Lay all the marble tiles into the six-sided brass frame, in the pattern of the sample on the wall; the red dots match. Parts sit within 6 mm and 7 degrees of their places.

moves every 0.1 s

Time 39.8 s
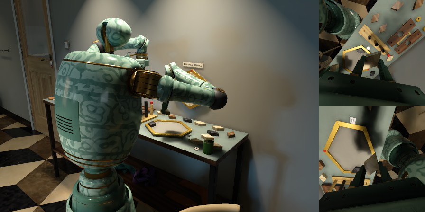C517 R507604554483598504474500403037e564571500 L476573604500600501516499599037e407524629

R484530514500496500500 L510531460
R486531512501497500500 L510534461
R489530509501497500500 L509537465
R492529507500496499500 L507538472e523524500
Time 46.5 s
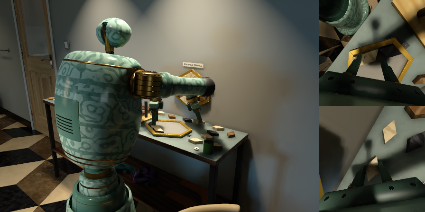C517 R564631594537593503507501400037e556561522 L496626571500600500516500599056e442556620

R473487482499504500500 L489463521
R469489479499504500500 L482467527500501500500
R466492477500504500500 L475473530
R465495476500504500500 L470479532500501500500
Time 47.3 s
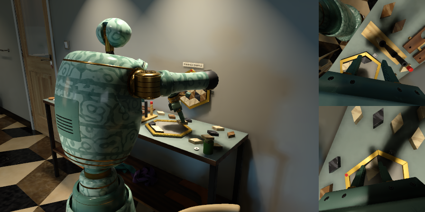C517 R534625574538593499495501400037e558553520 L472604597501600500520500598056e409544633

R465499476500504500500 L456501523
R467500478500504501500 L455505521500501501500
R470501480499504501500e493498511 L455511518
R474502483499504500500e492496513 L456516515500501501500
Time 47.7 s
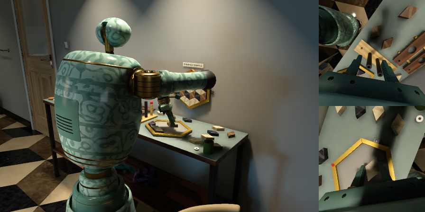C517 R522625565537593497489501401037e555553524 L455605605501600500521500598056e385547633

R479503486499504500500e493501510 L458523511
R484503489500503500500 L464530506500501501500
R492502494 L474535503
L484536501501501500500
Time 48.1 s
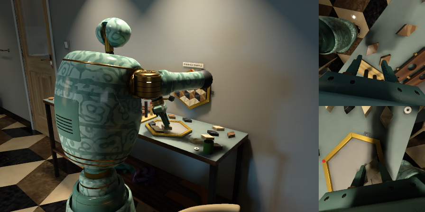C517 R513626559537593495485501401037e553554527 L437619609500600499522500597056e367554628

L493530500
L497522499500501500500
L499511499
hold
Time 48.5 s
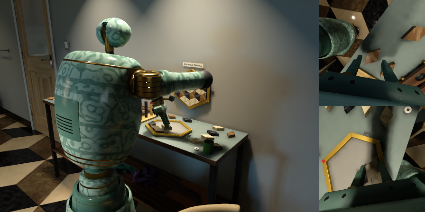C517 R513626559537593495485501401037e553554527 L435629609500600500524500597056e366559627

hold
hold
R499505499 L500505500500501500500
R498509498500499500500 L501511500
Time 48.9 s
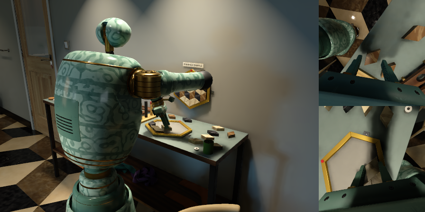C517 R513628559537593495485501401037e553555527 L435631609500600500525500597056e366559627

R498508497 L501511500
R497505497e499499502 L500508499
R498503498e498495503 L499506499
R499503498e498496503 L499504500
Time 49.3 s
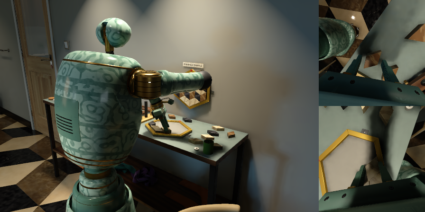C517 R512630558537593495485501401037e552555528 L435635609500600500525500597056e367561627

R499502499 L500503500
R500501500
R500500500
hold
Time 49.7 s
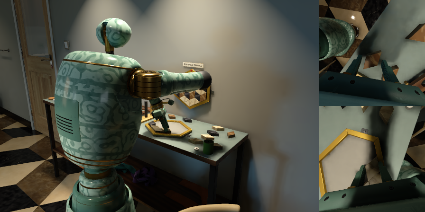C517 R512631558537593495485501401037e552555528 L435635609500600500525500597056e367562627

R500499499500500500510 L500500500500500500473
R500499499500500500508
hold
R499500500
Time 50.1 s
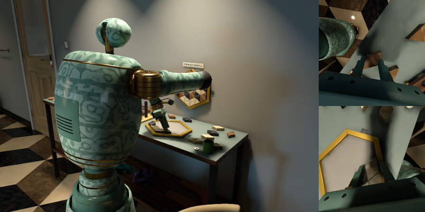C517 R512631558537593495485501401045e552555528 L435635609500600500525500597037e367562627

R500499500 L500498499
R504496497501499502500 L500489499500497500500
R508493494501497503511 L500478500500494500500
R514492490500495504500 L502466500500491500500
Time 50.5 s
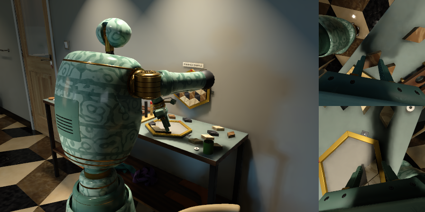C517 R515629556534594497489501401056e555554525 L435629609500600500519500598037e366560627

R518493487500495506500 L505456501500489500500
R522495484501495507500 L510451501500488500500
R526497482501494507500 L515450501500488501500
R527498480500494507500 L520452500500488501500
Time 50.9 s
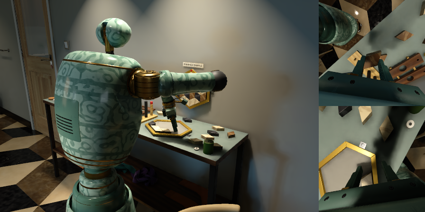C517 R525627549524597500497501400056e564552508 L441607610500600500500500600037e369551629

R527498480500494507500 L526454499500488500500
R527499480500494506500 L532459497500488500500
R528500480499494506500 L537464493500488500500
R527501481499494507500 L542471490500488500500
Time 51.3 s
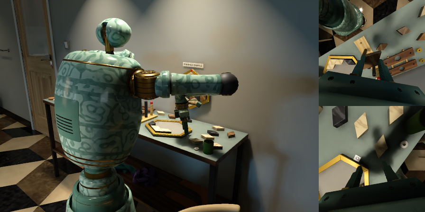C517 R538627541514599501507500400056e569551485 L456590608500600500481500598037e385539632

R524501482500494507500 L544477487500489500500
R521501484499494506500e499496467 L545483483500489499500
R518502485499494506500 L546489479500488499500
R514503489499495506500 L545497476500488499500
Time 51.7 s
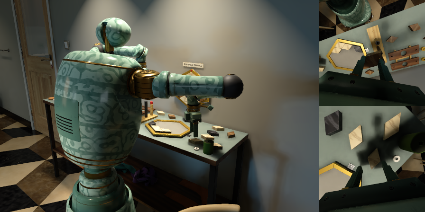C517 R547628534504600501516500401056e569550470 L476584600499600500464500593037e408529630

R510504492499496505500 L544504474500489499500
R506502496499497503500 L540514472500488499500
R502500498 L535523471500488499500
L527534474500488499500
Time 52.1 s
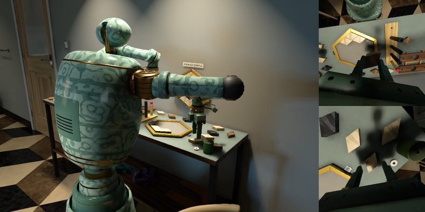C517 R549629532500600500520500402056e568551466 L493592588499600500447499585037e429528624

L519542478500489498500
L512547483500489498500
L507550488500488499500
L503548493499488499500
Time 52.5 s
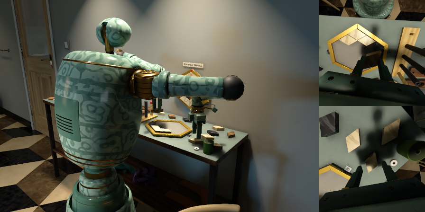C517 R549629532500600500520500402056e568551466 L498612581499600500433499574037e440538621

L501544496499489499500
L499536498500489499500
L499526499500491500500
L499513499500495500500
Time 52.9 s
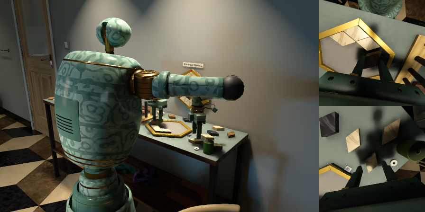C517 R549629532500600500520500402056e568551466 L499626581500600500423500563037e443547620

hold
hold
hold
R499503500 L501501499
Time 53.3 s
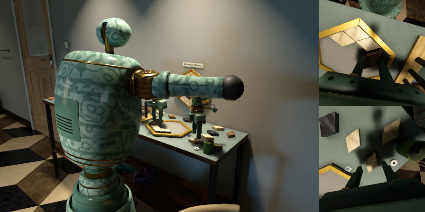C517 R549629532500600500520500402056e568551466 L499627580500600500422500563037e443548620

R499506500 L502503498
R499507500 L502506499
R499507500 L500507500
R499507500 L496506499
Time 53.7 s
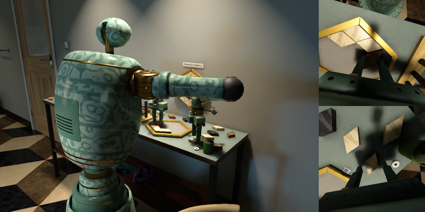C517 R549633532500600500520500402056e569552467 L499630580500600500422500563037e444549619

R499507500 L494504499
R500506500 L495504499
R500504500 L498504500
R500503500 L500503500
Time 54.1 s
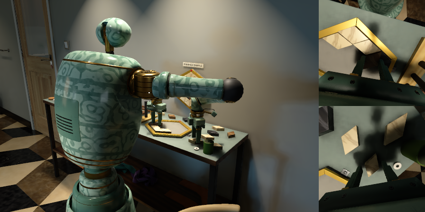C517 R549635533500600500520500402056e569553468 L498632580500600500422500563037e443551620

hold
hold
R499499500501500500473 L500499500500500500510
L500499500500500500508
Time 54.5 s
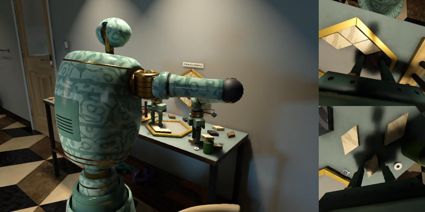C517 R549635533500600501520501402037e569554468 L498632580500600500422500563047e443551620

hold
R500500499
R500499500 L499498499
R498494501500501500500 L499489499500503500500
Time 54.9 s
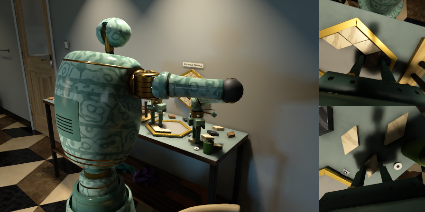C517 R549635533500600501519501402037e569554468 L498631580500600500423500563045e443551620

R496488504500502500500 L499478500500507500511
R491485509500503500500 L498466501500511500500
R487486515500504500500 L497456504500513500500
R484488520500504500500 L492454512500514500500e483477508
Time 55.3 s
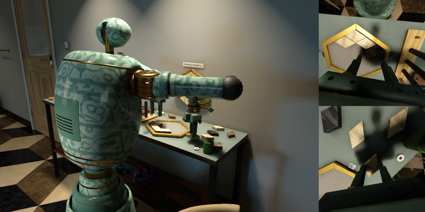C517 R544629538500600500514500401037e569552472 L497614581500600500435500576056e440542621

R481490523500504500500e501495532 L486458521500514500500
R478492525500504500500 L479471532500514501500
R477493527500504500500 L473481541500514501500
R478495527500504500500 L471490544500513500500
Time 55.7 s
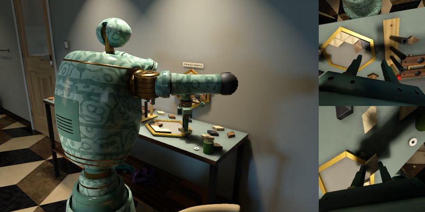C517 R535626549500600500508500400037e569551486 L487603596500600500453500588056e425537628

R478497527500504500500 L471494545500513500500
R477498526500504500500 L470497545501514501500
R477497527501503500500 L470499545501514501500
R477497527501504500500 L470500545500514501500
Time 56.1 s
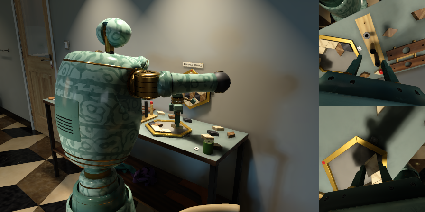C517 R525625561500600500502500400037e566552502 L474602617500600500473500596056e406540633

R477498526500504500500 L470500545500514500500
R478499526500504500500 L471500545501513500500
R478498527501504500500 L471501544501513501500
R477499527501504500500 L470501545500514501500
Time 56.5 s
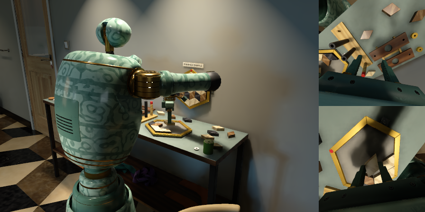C517 R515625574500600500495500400037e560554516 L461602637500600500494500600056e390545633

R478500526500504500500 L471502544500514500500
R479500525500504500500 L471503544501514500500
R480500523501504500500 L471503545501514500500
R481500521501504500500 L471503545501514500500
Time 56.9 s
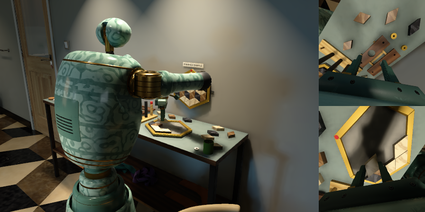C517 R505626584500600500489500401037e552556528 L447603657500600499515501599056e380549632

R484501519500503500500 L471504544501514500500
R487502515500503500500 L471506545501514500500
R491502511501503500500 L472508544501514500500
R496501506501502500500 L472510544501514500500
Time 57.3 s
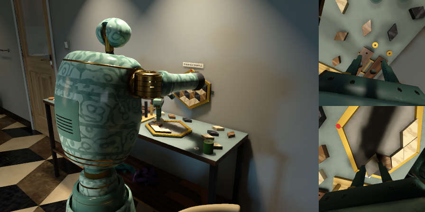C517 R500627591500600500485500401037e545558535 L434607677501600499536501593056e377552631

R499500501 L472513544501514501500
L475519541501514501500
L477524538501514500500
L482531530501514500500
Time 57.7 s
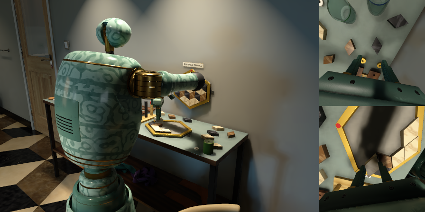C517 R500627591500600500484500401037e545558535 L423616694500600498555501583056e384557633

L488535520502513500500
L494531511502513500500
L499523505502511500500
L501513502501506500500
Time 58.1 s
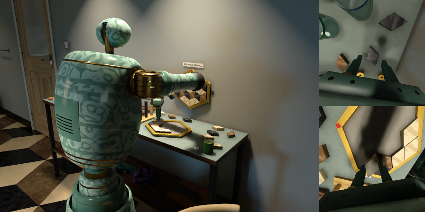C517 R500627591500600500484500401037e545558535 L420628698500600499568500573056e391563633

hold
hold
hold
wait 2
L501499499
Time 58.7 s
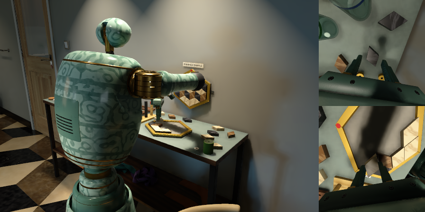C517 R500627591500600500484500401037e545558535 L420629699500600500569500572056e392564633

hold
hold
L500499500
hold
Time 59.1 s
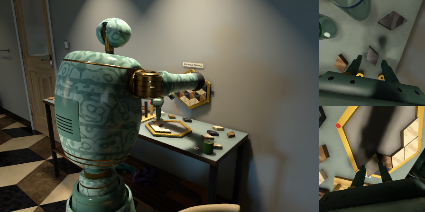C517 R500627591500600500484500401037e545558535 L420629699500600500569500572056e392564633

hold
R498505500 L499505500500502500500
R497509500 L499511501500504500500
R497508498 L499512501500503500500
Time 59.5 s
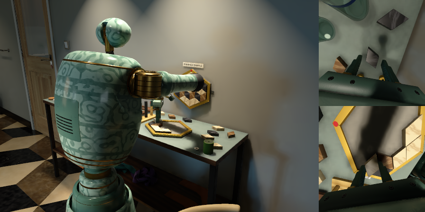C517 R500629591500600500484500401037e545559535 L420632699500600499572500570056e394565633

R497505496 L500509500
R498504497 L500506500
R499504499 L500504500
R500503500 L500503500
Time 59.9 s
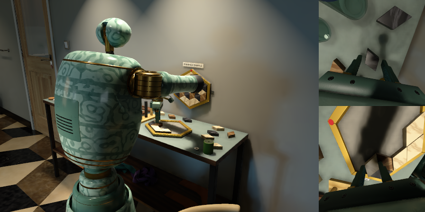C517 R499632590500600500484500401037e544561535 L420635699500600500572500569056e396567632

R500501499
R500500499
hold
R499500500500500500510 L500500499500500500473
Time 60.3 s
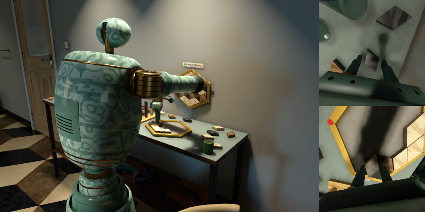C517 R499632590500600500484500401037e544561535 L420635699500600500572500569056e396567632

R499500500500500500508
hold
R500500499
R501499499 L500498500501501500500
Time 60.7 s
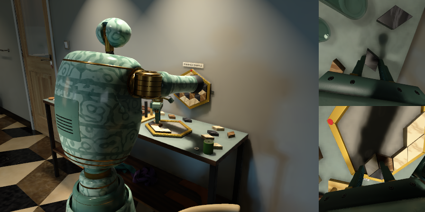C517 R499632590500600500484500401045e544561535 L420635699500600500572500569037e396567632

R506496497500499500500 L500489499501503500500
R512493495500497500511 L501478497500506500500
R520493492500496500500 L505466491500509500500e481483502
R526494490500495500500 L510459484500510500500
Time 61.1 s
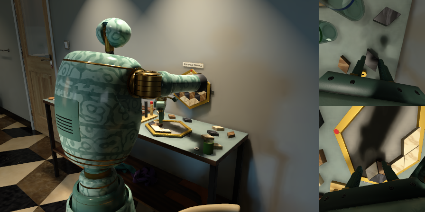C517 R506630588500600500489500401056e548559532 L422625697500600501579500561037e390563633

R531495488500494500500 L516461475499511500500
R535496487500494500500e518490478 L521466467499512500500
R537497486500495500500e518490477 L525472462499512500500
R537497486500495500500 L527477458499511500500
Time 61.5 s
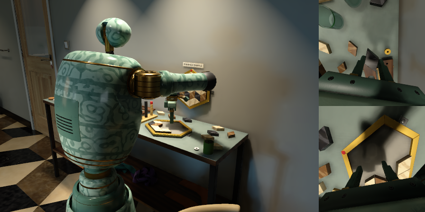C517 R521628582500600500498500400056e556555522 L432611682500600501589500546037e380557632

R537498486500494500500 L528483457499511500500
R537498486500494500500 L530486457499511499500
R537498486500495500500 L530488457499511499500
R537498486500495499500 L530489455499512500500
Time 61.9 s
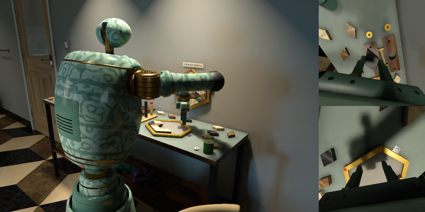C517 R536628577499600500505500400056e562554512 L443606666500600501594500533037e379555632

R537499486500494499500 L530491455499512500500
R537499487500494500500 L530492456500511500500e515493503
R538499487500494500500 L531494455500512500500e518493503
R537499486500494500500 L531494455499512500500
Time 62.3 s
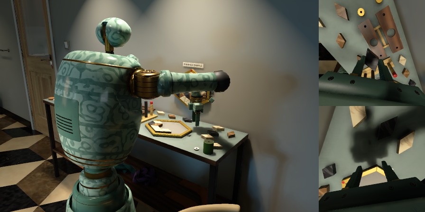C517 R555627570500600500516500401056e566552502 L458602644500600501599500513037e385552633

R536500486500495500500 L530495455499511500500
R537500486500495500500 L529495456500511500500
R538499486500494499500 L530496455500512500500
R537499487500494499500 L530497455499512500500
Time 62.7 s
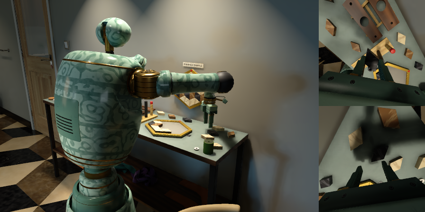C517 R572628564500600500525500403056e568551495 L472600624499600501600501495037e398551634

R536499487500495500500 L529498456499511499500
R537500486500495500500 L529498456500511499500
R536500486501494499500 L530498456500511500500
R534500487501494499500 L530500456499511500500
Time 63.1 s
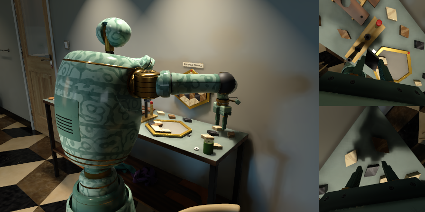C517 R588628559500600501533501406056e568552492 L485600605499600500598501478037e416549632

R531501489500495500500 L529502455499511500500
R526502491500495500500 L529503457500511499500
R520502492500495499500 L529506457500512499500
R516502493500496499500 L528511458500512499500
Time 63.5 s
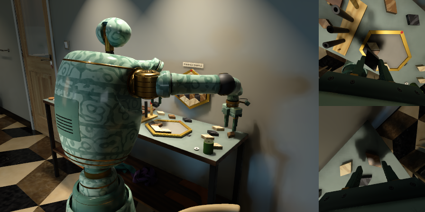C517 R598629555500600500539501408056e568553492 L497602588500600500593500463037e435550625

R509501496500497500500 L525522463500511499500
L520532470500511500500
L512539482499511500500
L505541493499511499500
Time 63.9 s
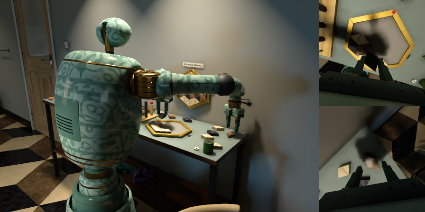C517 R601629554499600500542501409056e568553493 L506615575499600500585501448037e447560616

L501535499500510499500
L499525500500509499500e496525497
L499513500e497516498
hold
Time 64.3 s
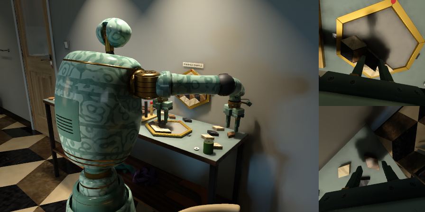C517 R601629554500600500542500409056e568553492 L506627574500600500578500437037e446571614

hold
R499500500
L499500500500501500500
hold
R500501499 L500500500
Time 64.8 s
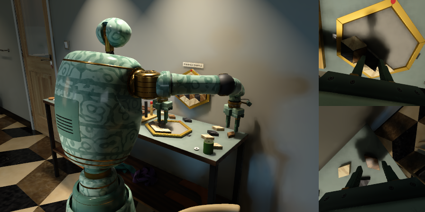C517 R601629554500600500542500409056e568553493 L506627574500600500577500437037e445571614

R499504499500498500500 L502501502
R499507499500497500500 L503503503
R499507499500497499500 L502506501
R499507499 L499507499
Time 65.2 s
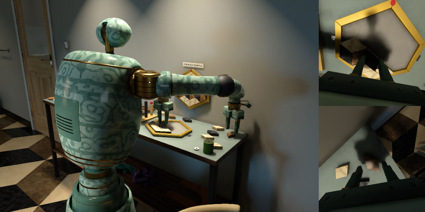C517 R601632554500600500544500410056e568555493 L507628575500600500578500437037e446573614

R500507499 L495505498
R500506500 L494503498
R499505500 L497504499
R499504500 L499504500
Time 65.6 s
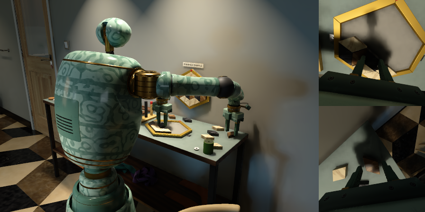C517 R601635554500600500545500411056e568556493 L506631575500600500577500437037e445574614

R500502500
L500500500
hold
hold
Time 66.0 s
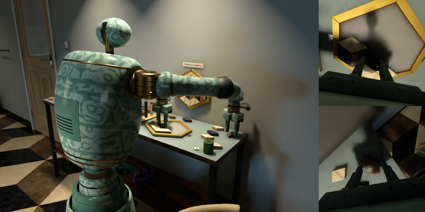C517 R601636554500600500545500411056e568557493 L506632575500600500577500437037e444575614

R499500499500500500473 L499499500500501500510
L499499500500501500508
hold
R500499500 L500500499
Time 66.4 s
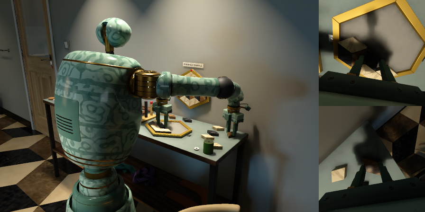C517 R601636554500600500545500411037e568557493 L506632575500600500577500436045e444575614

R499498500 L500498499500499500500
R496493500500502500500 L499489500500495500500
R492487501500504500500 L498478500500492500511
R484485502500505500500 L495467502500488500500
